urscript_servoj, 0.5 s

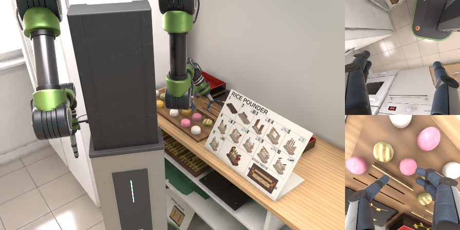R joints 17 -9 99 -40 -92 -89, 362 -381 83, -1 1 -100, 33 94 0, 55, tips 0 -37 146, 12 35 147, -12 35 146. L joints 3 -49 131 0 -108 0, 145 225 124, 25 1 -97, -97 -5 -25, 126, tips 0 75 145, 12 -74 147, -12 -74 147. Torso joints 837. Base. Camera -1011 -32 987, 82 -12 -56, -16 -99 -2
servoj([0.3017, -0.1507, 1.7268, -0.6926, -1.6134, -1.5550]) # right
rq_move(144) # right
set_thumb([0.000, -0.037, 0.146]) # right
set_index([0.012, 0.035, 0.147]) # right
set_middle([-0.012, 0.035, 0.146]) # right
servoj([0.0562, -0.8466, 2.2791, -0.0020, -1.8799, -0.0035]) # left
rq_move(0) # left
set_thumb([0.000, 0.075, 0.145]) # left
set_index([0.012, -0.074, 0.147]) # left
set_middle([-0.012, -0.074, 0.147]) # left
set_torso([0.837])
set_base([0.000, 0.000, 0.0000])

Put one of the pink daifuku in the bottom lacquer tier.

servoj([0.2503, -0.1652, 1.7138, -0.6861, -1.5979, -1.5157]) # right
set_middle([-0.012, 0.036, 0.146]) # right
servoj([0.0570, -0.8468, 2.2791, -0.0019, -1.8795, -0.0043]) # left
set_base([0.000, 0.000, 0.0003])
